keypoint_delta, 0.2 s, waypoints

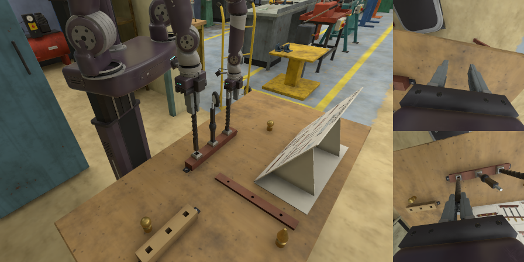R -30 376 630, 1 100 -1, 68 0 73, 14. L 164 562 1018, 0 100 -1, 68 1 73, 48. Base. Camera 629, -3 60 80, 100 5 0

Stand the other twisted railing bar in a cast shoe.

R500504500510499510492499490 L500500500 B500500500
